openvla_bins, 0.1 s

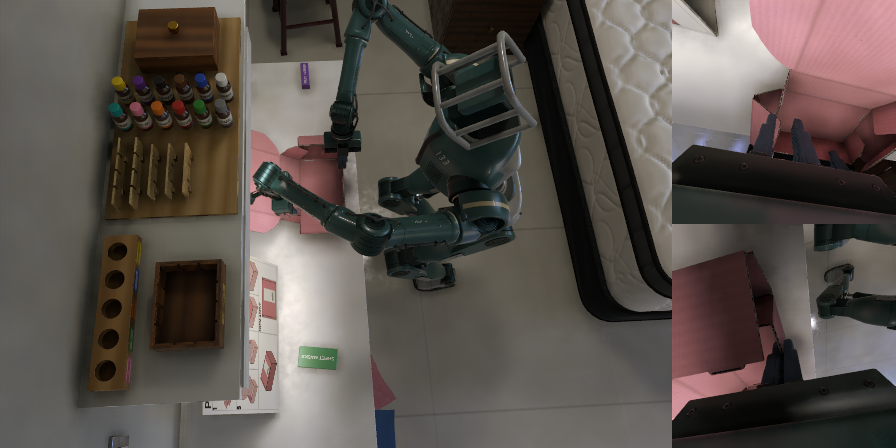R 20 -190 1627, 0 61 79, 100 -4 3, 3. L -125 -52 1490, 23 32 92, -4 -94 34, 23. Base. Camera 1514, 1 -35 -93

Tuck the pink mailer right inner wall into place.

128 128 128 128 128 128 8 128 130 134 127 126 129 52 128 128 128
